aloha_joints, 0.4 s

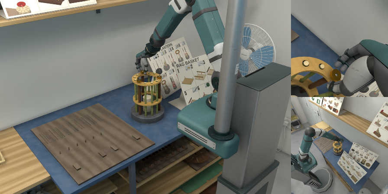R joints 6 27 112 2 -2, 628 -47 1097, 4 -3 -100, 100 -7 4, 34, tips 15 22 124, 21 71 126, 4 72 125. Torso joints 778. Base. Camera -541 906 1764, 67 -56 -48, -65 -76 -2
[0.107, 0.478, 1.954, 0.026, -0.041, 0.35, 0.015, 0.022, 0.124, 0.021, 0.071, 0.126, 0.004, 0.072, 0.125, 0.778, 0.000, 0.000, 0.000]

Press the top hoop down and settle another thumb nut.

[0.093, 0.481, 1.962, 0.000, -0.243, 0.35, 0.015, 0.022, 0.125, 0.021, 0.071, 0.126, 0.004, 0.072, 0.125, 0.778, 0.000, 0.000, 0.000]
